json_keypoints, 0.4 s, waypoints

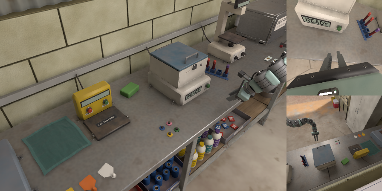R 583 -78 95, 18 -56 -81, -62 -71 34, 22. Base. Camera 1145 770 855, -8 -77 -64, -99 11 0
{"arm": {"points": [560.9, -11.0, 192.3, 595.9, -62.9, 87.7, 569.7, -92.7, 102.3]}, "base": [0.0, 0.0, 0.000]}

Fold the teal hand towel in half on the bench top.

{"arm": {"points": [609.7, 64.0, 211.5, 631.3, 41.2, 93.8, 618.4, 3.1, 106.3]}, "base": [0.2, 0.0, 0.000]}
